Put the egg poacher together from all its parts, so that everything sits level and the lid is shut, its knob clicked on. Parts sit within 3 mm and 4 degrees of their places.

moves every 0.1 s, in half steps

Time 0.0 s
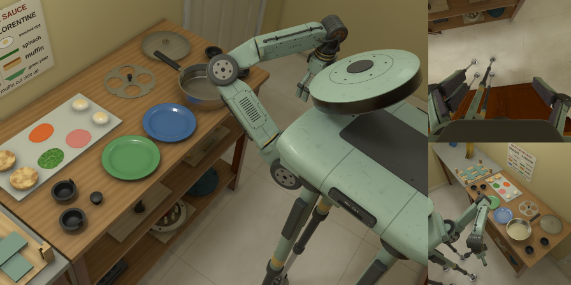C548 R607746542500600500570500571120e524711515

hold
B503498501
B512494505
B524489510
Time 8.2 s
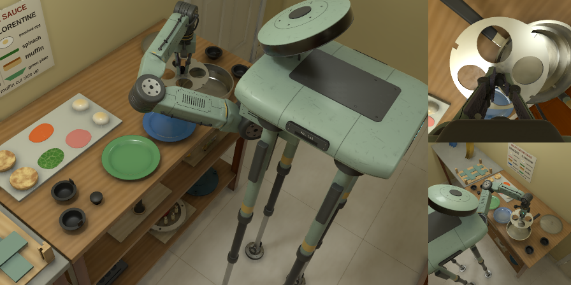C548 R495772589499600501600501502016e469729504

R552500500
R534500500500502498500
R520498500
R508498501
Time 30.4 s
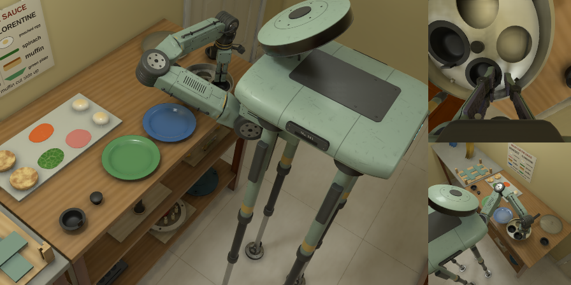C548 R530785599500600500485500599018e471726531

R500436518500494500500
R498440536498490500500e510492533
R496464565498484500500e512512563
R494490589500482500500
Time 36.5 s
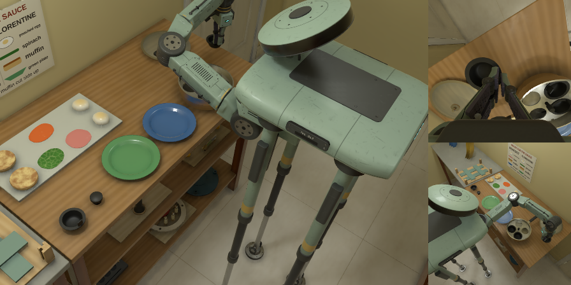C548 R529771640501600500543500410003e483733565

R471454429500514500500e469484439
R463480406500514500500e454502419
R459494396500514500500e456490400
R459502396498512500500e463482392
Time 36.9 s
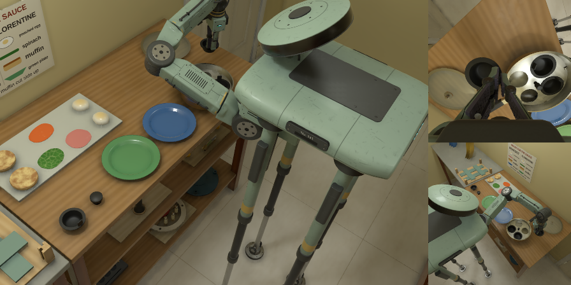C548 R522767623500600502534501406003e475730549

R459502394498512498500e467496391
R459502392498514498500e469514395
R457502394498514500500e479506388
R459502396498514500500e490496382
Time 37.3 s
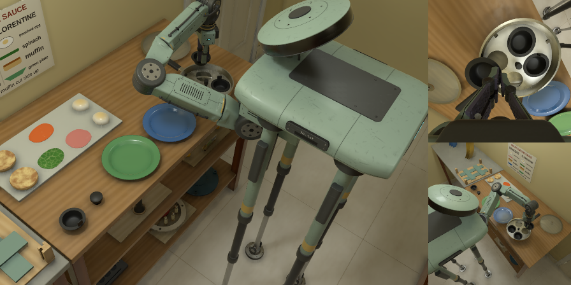C548 R512768598500600502524502403003e468730525

R462502402498512500500e497502388
R468502413498510500500e508492394
R473502429498508498500e514490412
R479500446498506500500e511498436
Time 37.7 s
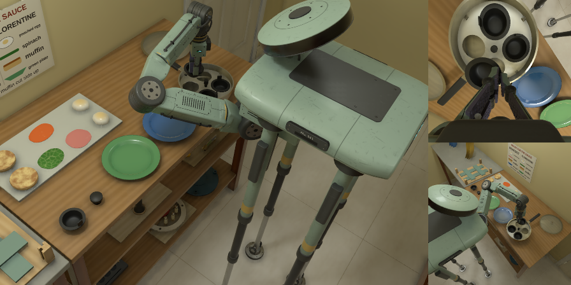C548 R506768583500600501518501402003e469729502

R486502465498506500500e504508463
R492502483
hold
hold
hold
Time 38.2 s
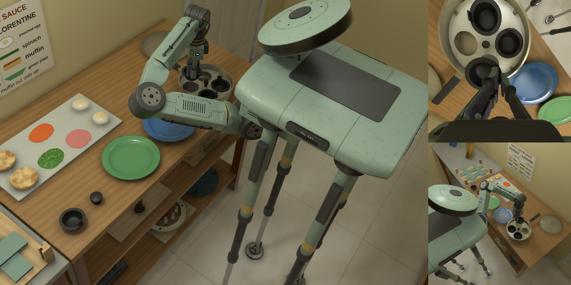C548 R504768578500600500515500401003e470730497

R500500500
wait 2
R500526500
R500554500500498500500
R500568500
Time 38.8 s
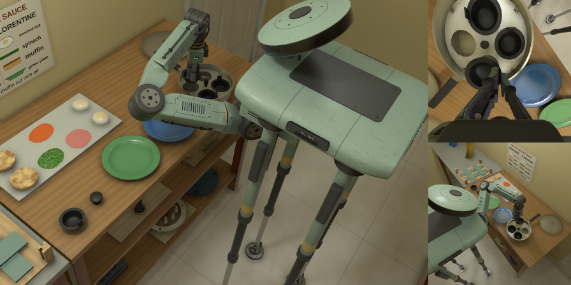C548 R504772578500600500515500401003e469733497

R500566500e493530493
R500556500e495522493
R500540500
R500522500
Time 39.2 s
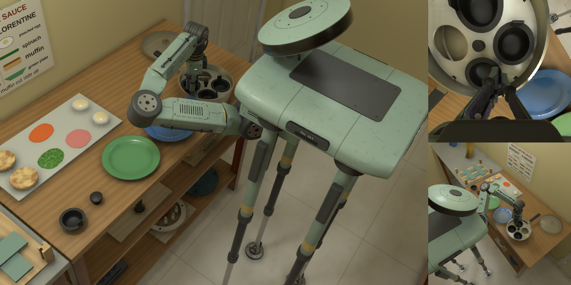C548 R504784578500600500516500401003e467738496

R502510500500500500514
R500502500500500500512
hold
hold
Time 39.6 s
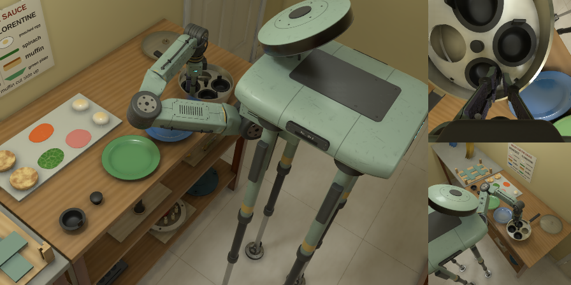C548 R504787578500600500516500401012e467739496

hold
hold
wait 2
R500472500
R500444496500500500508
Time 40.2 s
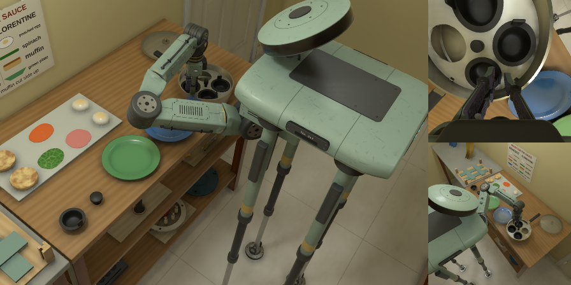C548 R504786578500600500516500401018e467739496

R489434477500496500500e513472474
R476446452500490500500e529462436
R463468426500486500500e543470400
R455488407500486500500e549498383
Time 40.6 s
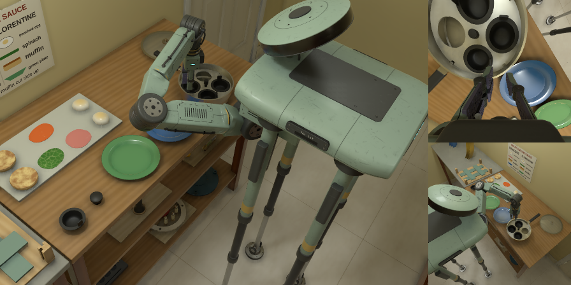C548 R499773569500600501522501402026e473732484

R452500399500486498500e564500378
R450502399498486498500e573498383
R450500399498486500500e584490393
R450500397498486500500e583504402
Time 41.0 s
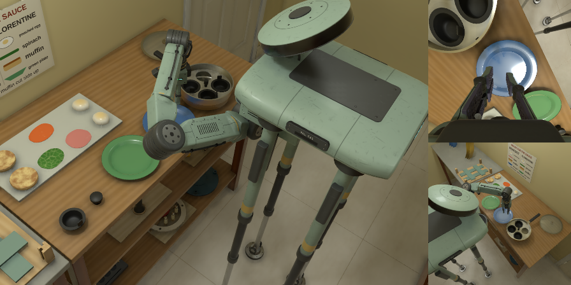C548 R489773550501600501531501405026e488732459

R450500397498484500500e585504415
R450500397498484500500e588498427
R450500399498486500500e589488439
R450500399498486502500e587488449
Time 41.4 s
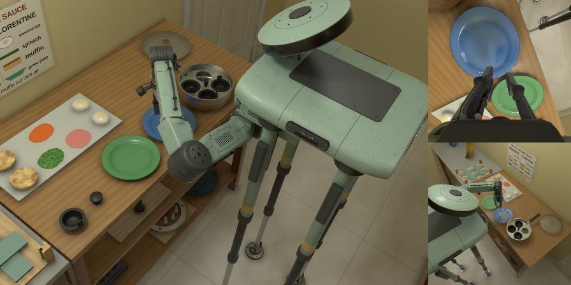C548 R479773528501600501541500409026e506732442

R450502399498486502500e572502459
R448500397498486500500e567496468
R448500399500486500500e562486479
R450500399498484500500e550494482
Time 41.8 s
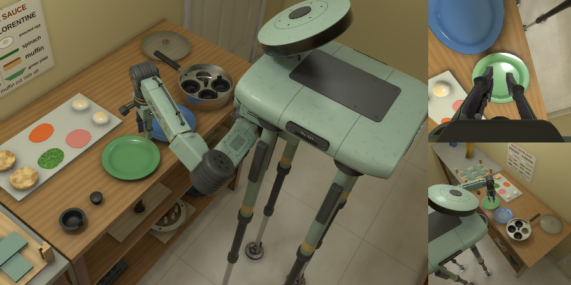C548 R466773504501600501552501414026e521731435

R450500397498484500500e534508484
R448502399498486500500e523514487
R448502399498486502500e517514490
R448500399498486502500e509510495
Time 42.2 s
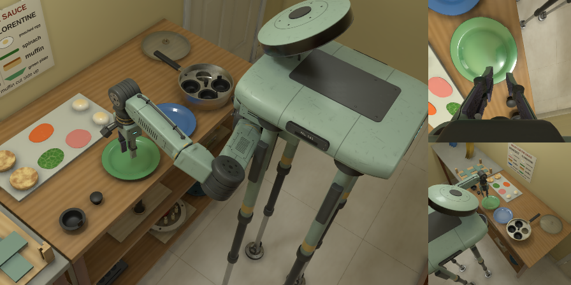C548 R455774483501600501561500420026e527734432

R448500397498484500500e510488501
R450502399498484500500e507476505
R450500401498486502500e495482507
R448500399498486502500e483498506
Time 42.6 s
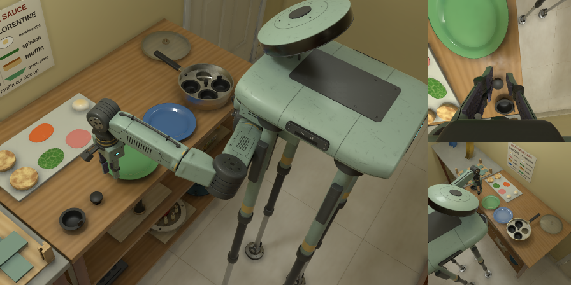C548 R445774461501600501569500428026e528731432

R446500400498486502500e473504507
R446502402498486500500e465506510
R448508405498486500500e459506513
R451516411498486502500e459514511
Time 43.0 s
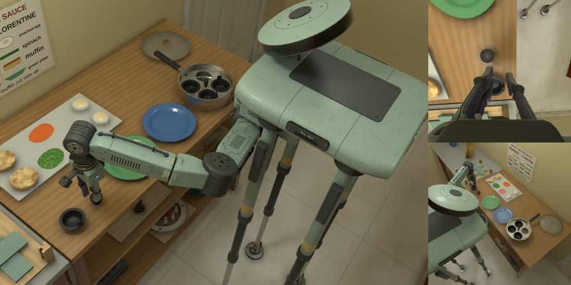C548 R434774440501600501576500435026e521733434

R459528428498486502500e463520508
R470540447496490500500e475518507
R480538470496494500500
R486528484498496502500
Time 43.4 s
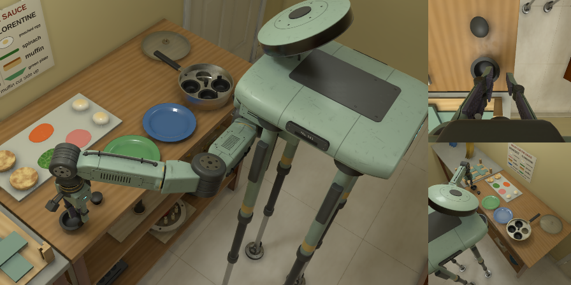C548 R428781427501600501581500441026e515736436

R491514495
R496506498
hold
hold
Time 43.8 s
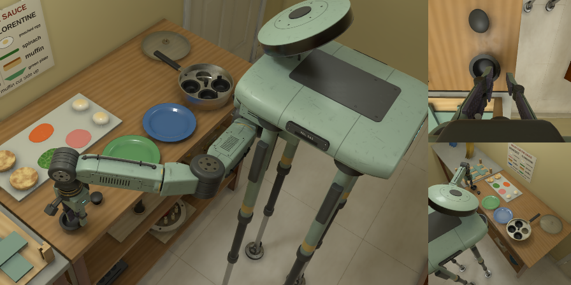C548 R427783426500600501581500442026e515738436

hold
R498512502
R496526504498502500500
R496534504
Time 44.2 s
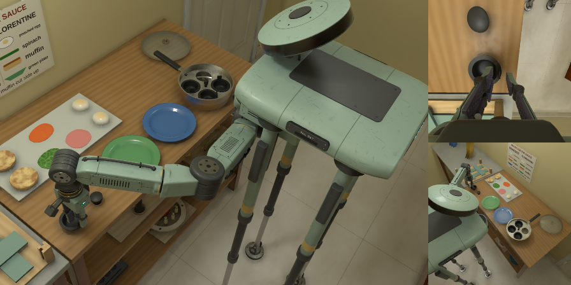C548 R426785427500600500581500442026e515739435

R498530502500502500474
R500520500
R500510500
hold
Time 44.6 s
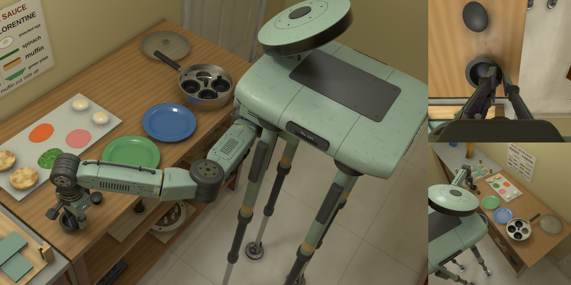C548 R426790427500600500581500441008e515742435

hold
hold
hold
hold
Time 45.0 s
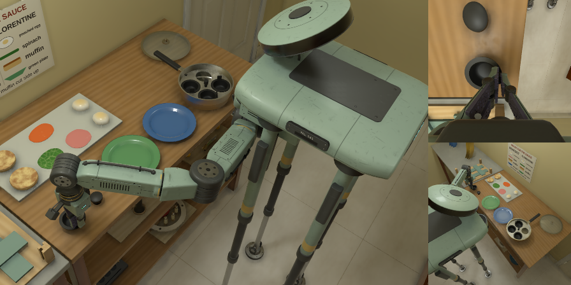C548 R426790427500600500581500441003e515742435

R500474500
R500446500e493472509
R500418500e490456515
R500412504e488452520
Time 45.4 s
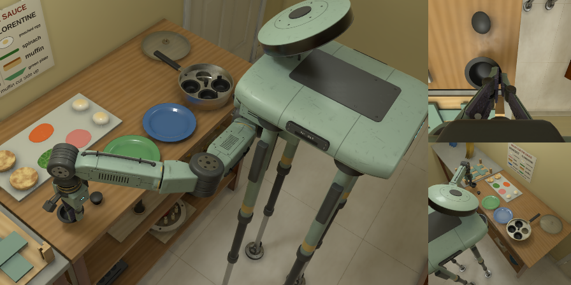C548 R426778427500600500581500441003e514737436

R506422515
R511446527
R514470531
R513488527
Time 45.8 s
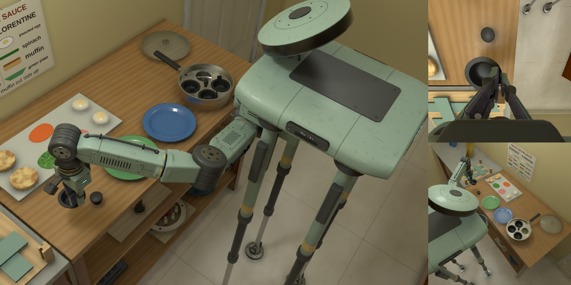C548 R428768432500600499581500441003e515730438

R508500517
hold
hold
R500500500
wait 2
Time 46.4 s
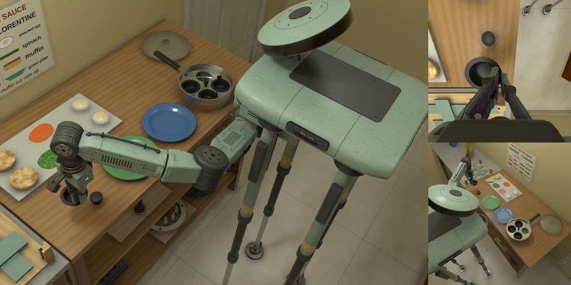C548 R429768434500600500581500441003e516730437

R511500527500510500500
R525500555500522500500e527494489
R538500584500534500500e535490488
R549498605500542500500e535494488
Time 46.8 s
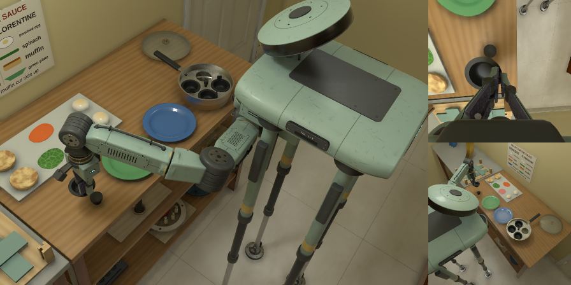C548 R434768444500600499571500430003e521729436

R552500617502546498500e527500491
R555500622502550498500e515500494
R555500626502550498500e508500497
R557500626502550498500e498502500
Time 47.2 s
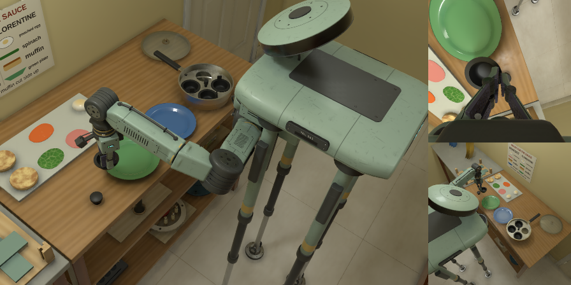C548 R445768469499600499543499410003e525729434

R555500624502550498500e488502503
R555500622504550498500e479502507
R555500624504550498500e469498512
R555500626502550498500e458494519
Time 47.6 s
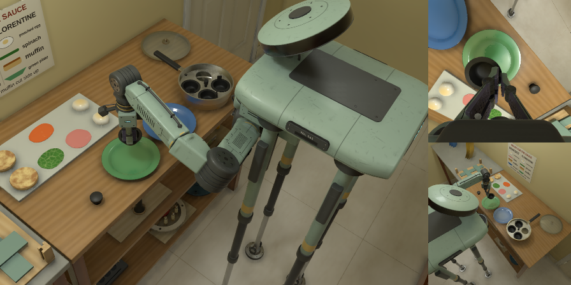C548 R457768495500600500508500400003e521729436

R555500626500550500500e447492526
R553500623502550500500e441490533
R555500624502550498500e433488542
R555498626502550498500e426484553
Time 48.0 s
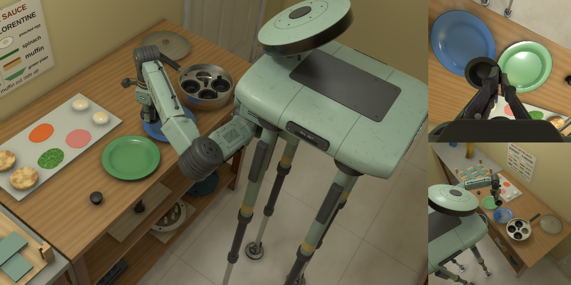C548 R469768521499600499472499404003e509726443

R555498624502550498500e421482564
R555500626502550500500e418480576
R555500624502550500500e422480588
R555500626502550500500
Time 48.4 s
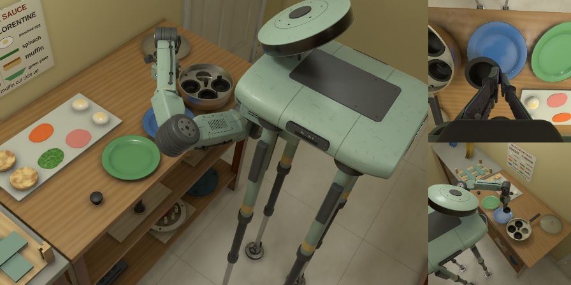C548 R480768544499600499443499418003e493721459

R555500624502548498500e409510616
R553500625502548498500e416512627
R553500627502550500500e435498635
R555500622502550500500e454494634
